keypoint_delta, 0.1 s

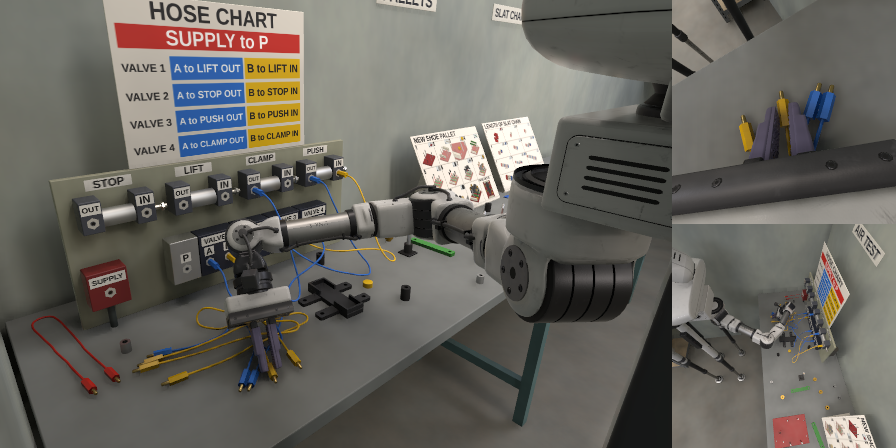R -101 484 587, 27 75 -60, -91 0 -41, 12. Base. Camera 504, 1 36 93, 100 -2 0

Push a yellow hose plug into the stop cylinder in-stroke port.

R499479507484500490505499501
